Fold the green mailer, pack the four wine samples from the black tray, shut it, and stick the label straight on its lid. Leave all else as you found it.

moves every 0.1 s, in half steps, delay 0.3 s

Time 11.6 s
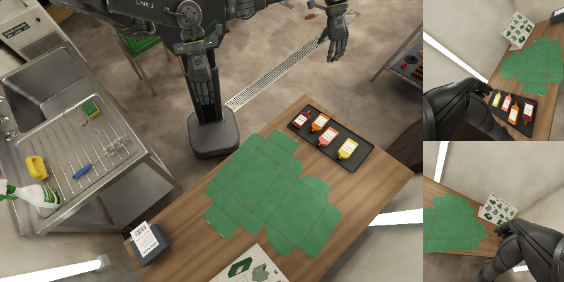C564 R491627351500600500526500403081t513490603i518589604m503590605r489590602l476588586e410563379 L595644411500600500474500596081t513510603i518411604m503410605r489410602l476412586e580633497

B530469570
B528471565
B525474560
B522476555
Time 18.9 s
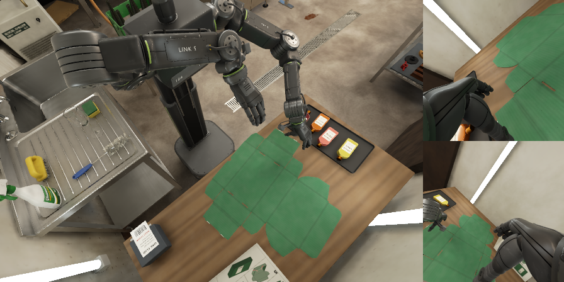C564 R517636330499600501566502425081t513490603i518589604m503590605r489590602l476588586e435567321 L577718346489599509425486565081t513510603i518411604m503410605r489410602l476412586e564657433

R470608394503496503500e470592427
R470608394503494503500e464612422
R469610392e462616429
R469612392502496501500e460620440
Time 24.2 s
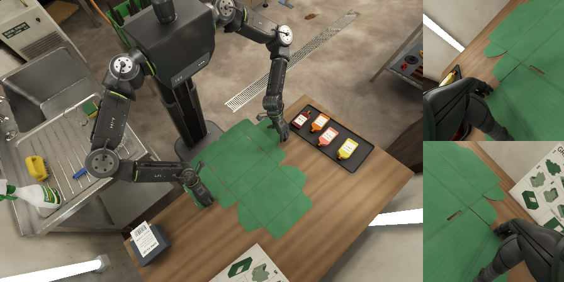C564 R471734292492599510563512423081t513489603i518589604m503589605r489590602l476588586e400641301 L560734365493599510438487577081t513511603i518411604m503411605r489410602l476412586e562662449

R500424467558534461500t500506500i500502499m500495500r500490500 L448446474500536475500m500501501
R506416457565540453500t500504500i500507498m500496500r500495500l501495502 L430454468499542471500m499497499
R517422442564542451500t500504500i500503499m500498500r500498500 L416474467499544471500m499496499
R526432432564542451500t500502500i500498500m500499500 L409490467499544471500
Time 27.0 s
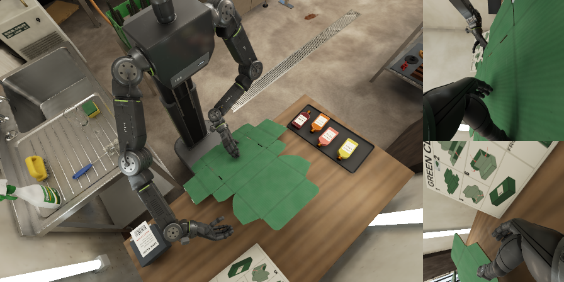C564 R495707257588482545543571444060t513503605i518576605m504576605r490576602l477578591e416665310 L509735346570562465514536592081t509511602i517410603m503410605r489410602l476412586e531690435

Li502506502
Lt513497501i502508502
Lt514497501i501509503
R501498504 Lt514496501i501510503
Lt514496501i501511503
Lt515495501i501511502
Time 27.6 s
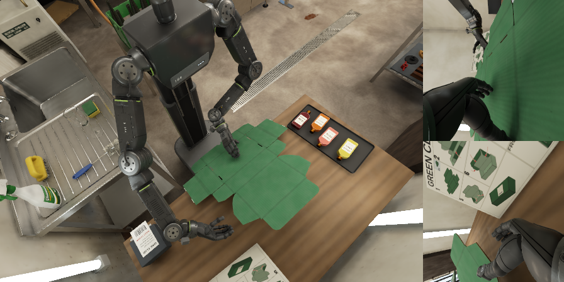C564 R495707257588482545543571444060t513503605i518576605m504576605r490576602l477578591e416665310 L509735346570561464515537592081t510511602i518413604m503410605r489410602l476412586e531690435

R500498502 Lt514494501i501510502
Li501509502
L504508501t510494501i501509502
Lt511495501i501508501
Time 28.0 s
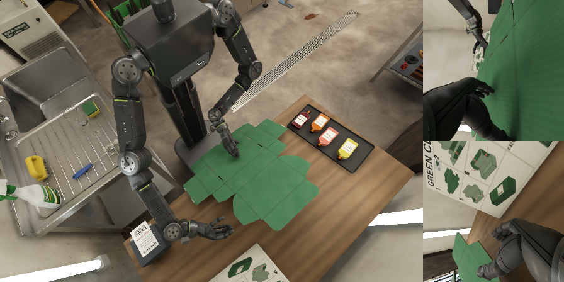C564 R495707257588482545543571444060t513503605i518576605m504576605r490576602l477578591e415666310 L509734346570561464515536592081t510512602i518418606m503410605r489410602l476412586e531690435

Lt506495501i501506501
Lt505496501
Lt508496501i501503500
Lt507496501
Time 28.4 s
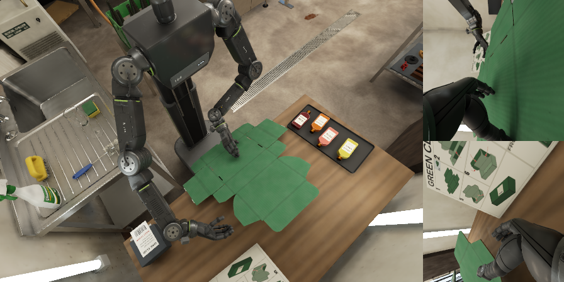C564 R495707257588482545543571444060t513503605i518576605m504576605r490576602l477578591e415666310 L509735346570561464515536592081t510511602i517420606m503410605r489410602l476412586e531690435

Li501502500
hold
hold
Li501503501
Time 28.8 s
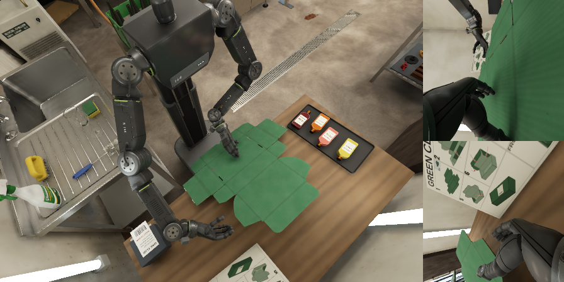C564 R495707257588482545543571444060t513503605i518576605m504576605r490576602l477578591e415666310 L509735346570562464514537592081t509511601i517420606m503410605r489410602l476412586e531690435

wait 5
Li501502500
hold
hold
hold
hold
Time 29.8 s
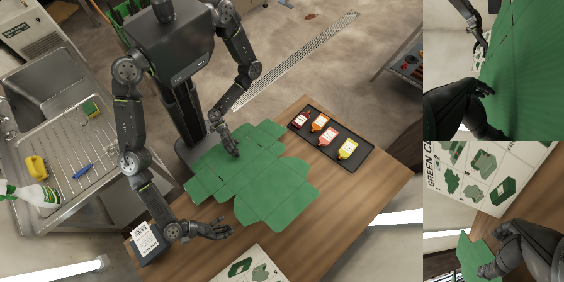C564 R495707257588482545543571444060t513503605i518576605m504576605r490576602l477578591e415666310 L509735346570562465514537592081t509511601i517420606m503410605r489410602l476412586e531690435

R527510524
R550520545500502500500e503530522
R573528564e510542533
R579524569e513546536 L506506501500500502500
R562506561e497532530 L508506500505500505500i502503501
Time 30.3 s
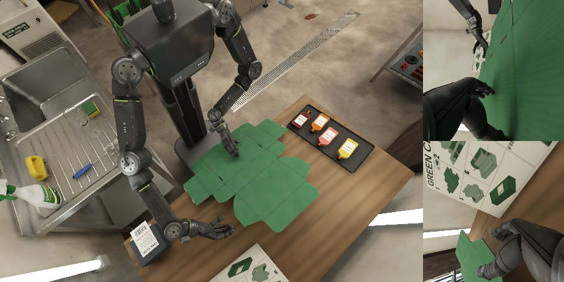C564 R498708259588482545543571444060t513503605i518576605m504576605r490576602l477578591e415667311 L509735346570562465514537592081t509511601i517420606m503410605r489410602l476412586e531690435

R541484552 L508506498511500512500e500502508
R514472542494498501500 L512508497521500519500e499500513
R496470536490496502500 L511508495531498527500
R485472532486494503500 L513510493539498532500
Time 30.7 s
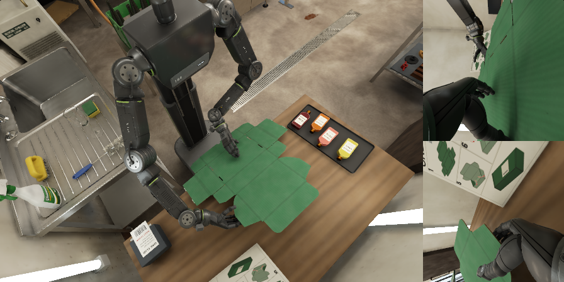C564 R508710269588482544543571444060t513503605i518576605m504576605r490576602l477578591e415673316 L509735346569564466514534593081t509511601i517420606m503410605r489410602l476412586e531690435

R481474531486492503500i500498500 L513510493541498533500
R476468535481486507500i500496500 L513512493544500535500
R473462540476480510500 L513514493543500533500i504503501
R466450547467472516500i500495501 L511514495535498526500t505497501
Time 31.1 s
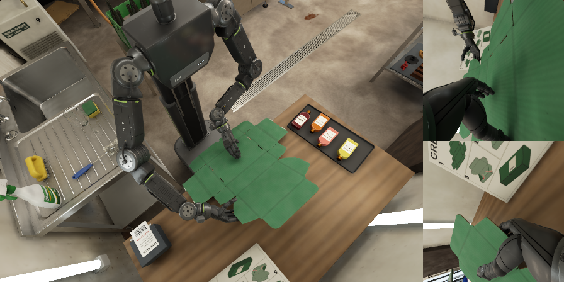C564 R507705275587487548543568440062t513503605i518579605m504577605r490576602l477578591e407671316 L510735345557580480509518598081t510510602i516419606m503410605r489410602l476412586e532689436

R460444555456468521500m500498500l499501500 L510516498525498517500t502497501
R456446562448466525500m500498500l499501500 Lt505497501i505502500
R455454567443466526500m500498500r500499500 L509518502509498504500t500498500i505501500
R453462569440466525500l501497501 Lt503499500
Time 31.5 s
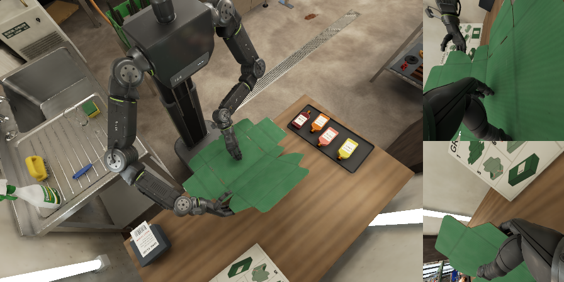C564 R502699281581501558545561435060t513503605i518575606m503577605r489577602l477579590e397665313 L510735345547588492509504600080t513508602i514420606m503410605r489410602l476412586e535687433

R451470570438468523500i500501500r500498500 Lt502499500i506503501
R448478574437470520500i500502500l501497501 Lt504499500
R445488577434472516500l501497501 Lt503499500i507503501
R439500585434478506500l501498501
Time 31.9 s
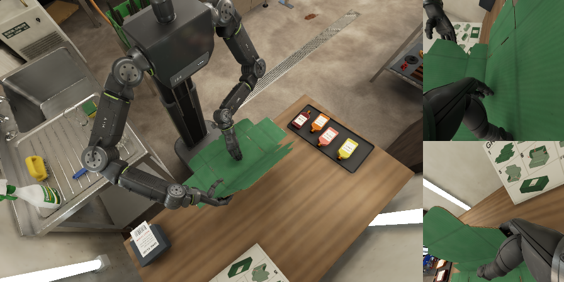C564 R493694293566536566550543425059t513503605i518574606m503576605r489577602l477578591e387652310 L510735345545589493509504600080t513508602i514420606m503410605r489410602l476412586e535687432

R435512588433482496500 Lt500499500
R438520583441484486500r500498500 Lt503499501i508504502
R445526577450486479500 Lt502499501
R452530572457486478500r500497500 Lt503499501i508503501
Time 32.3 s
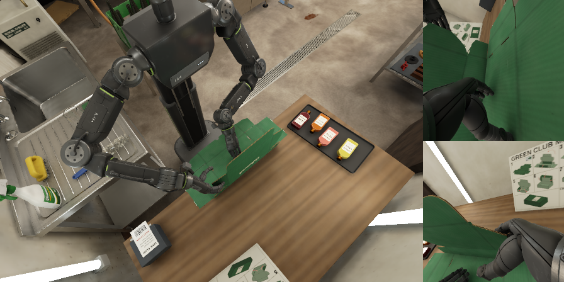C564 R485694304558559556556521420060t513503605i518575606m503576605r490577602l477576591e376642312 L510735345545589493509504600080t514508602i515420606m503410605r489410602l476412586e535687432

R456536564461486477500l499501500 Li509500499
R460536553468490479500l499502499 Lt502499500i510498499
R469528532478494487500 Lt501499500i510495498
R488514509493500496500 Lt500499500i511494498
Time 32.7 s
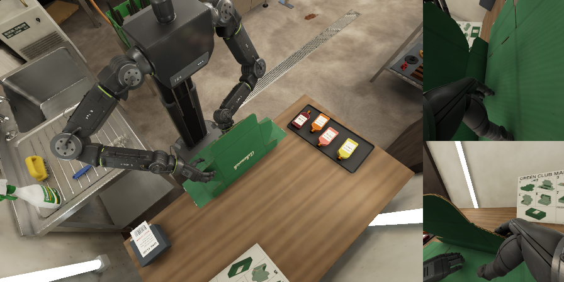C564 R477699315561565544563494422060t513503605i518575606m503576605r489576602l477576591e367644320 L510735344545589493508504600079t514508603i515421607m503410605r489410602l476412586e535687432

R512494483508502508500 Lt498499500i511492497
R532478463522506515500m500501500 Lt502500500i512492497
R541468449530508523500m500501500 Li512491496
R544466438535510526500r500499500e557448428 Lt501500500i512490496
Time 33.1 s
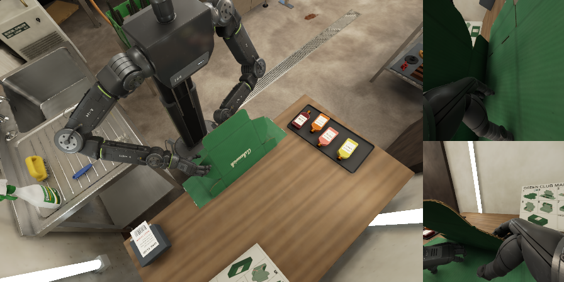C564 R474701319564565541564485425060t513503605i518575606m503575605r489576602l477575592e363648326 L510735345545589493507504600079t514507603i516419607m503410605r489410602l476412586e535687432

R554468425541512533500e564464435 Lt503500500i512489496
R562468417548510536500i500500499r500500501l500502499e574490443 Lt502500500i512490496
R576474407557510531500r500501500l499503499 Lt500499500i511492496
R587484400567514521500r500501500l499502499 Lt500499500
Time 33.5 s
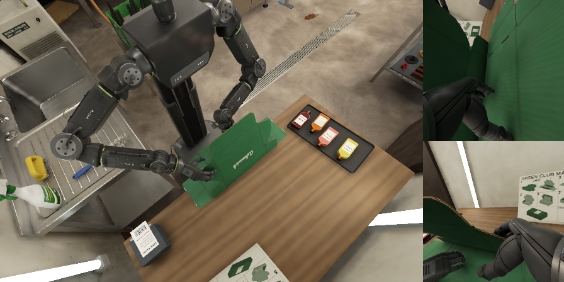C564 R481696308557565550559510420060t513503605i518575606m503576605r490575602l477575592e372641315 L510735345545589494507503600081t513508602i519411604m503410605r489410602l476412586e535687432

R588500398575520504500l499503499 Lt502498501i508499499
R584518399578526491500t500499500i500501500m500501500r500502500l499503499
R553546421557524490500t500493500i500507500m500507500r500507500l499508497 Lt504498501i507500500
R514576449521518495500t500488499i500512500m500512500r500511500l499512494 Li506501500
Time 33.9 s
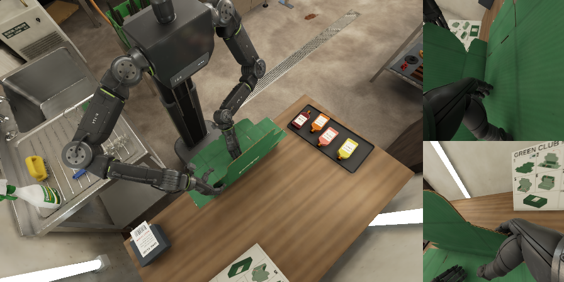C564 R492694295553554565552540424060t513503605i518575605m503576605r490576602l477576591e386645307 L510735345545589494507503600081t513509602i521407603m503410605r489410602l476412586e535687432

R472602478485508506500t500488498i500511499m500512500r500512500l500510495 Lt502498500
R444620497460502512500i500506499 Lt503498500i505503501
R437622513445496518500t500497499l500502499 Li504504501
R441618527439494519500 Lt500498501i504505502
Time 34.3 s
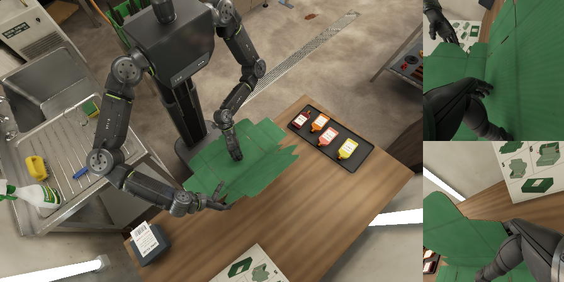C564 R497703285561538569547553429081t513492604i518588605m503587606r489587602l477586587e396654307 L510735345545589494508503600081t513509602i521406602m503410605r489410602l476412586e535687432

R457594535447492517500 Lt504498501i503506502
R474568535458494512500 Lt503498501
R488538526473496507500 Lt504498501i503507503
Li503508503
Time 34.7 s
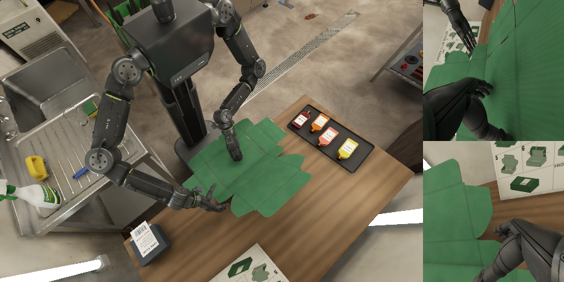C564 R487722288555563555544535417081t513490603i518589604m503590605r489590602l477588585e391655309 L510735344545589494508503600081t512509602i520407602m503410605r489410602l476412586e535687432

Ri499498501 Lt503498501i502509503
Lt502498501i502509503
Ri497494502 Lt504498500i502510503
Ri497493503 Lt501497500i502511503
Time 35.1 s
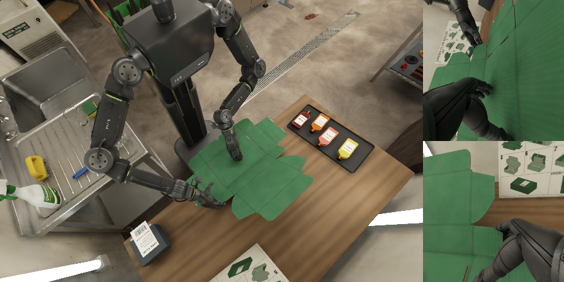C564 R486727290552570548544525414081t513489603i519593603m503590605r489590602l477588585e390656310 L510735344545589494508503600081t512509602i519407603m503410605r489410602l476412586e535687432

Ri497492503 Lt505497501i502513504
Lt504497501i502514504
Ri497491503 Lt503497501i502516504
R501504506i497491503 Lt505497500i501517504
Ri497490503 Lt504497501
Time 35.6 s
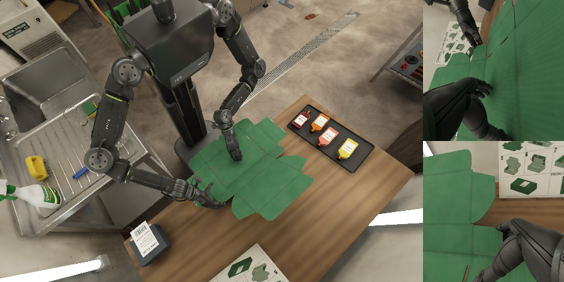C564 R486727290553571548544525414081t513489603i519593603m503590605r489590602l477588585e390656310 L510735344545589493509503600081t512510602i519408603m503410605r489410602l476412586e535687432

Ri497490503 Lt501496501
Lt504497501
Ri497491503
Ri499496501
Ri500499500
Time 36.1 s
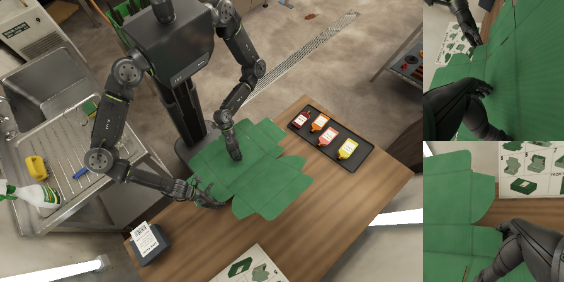C564 R486727290552571548545525414081t513489603i516585605m503590605r489590602l477588585e390656311 L510735344545589493509503600081t511510602i518409603m503410605r489410602l476412586e535687432

Ri500501500 Lt503497501
Ri501503499 Lt504497501
Ri501503499
Ri502502499 Lt505497501
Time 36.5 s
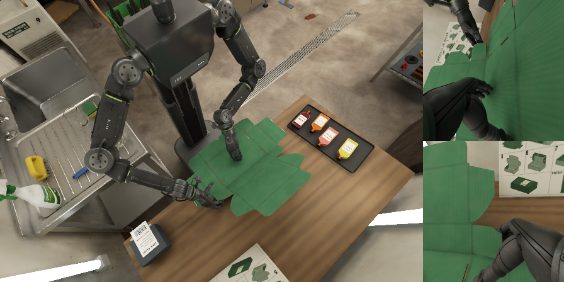C564 R486727290552570548544526414081t513490603i515584606m503590605r489590602l477588585e390656310 L510735344545589493509503600081t512510602i518409603m503410605r489410602l476412586e535687432

Lt504497501
Ri502504499
Ri501505498
Ri501505498
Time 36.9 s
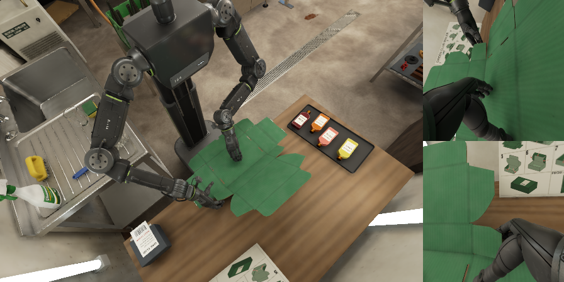C564 R486727290552570548544526414081t513490603i517585606m503590605r489590602l477588585e390656310 L510735344545589493509503600081t512510602i518409603m503410605r489410602l476412586e535687432

hold
Ri501504499
hold
Ri500504499
hold
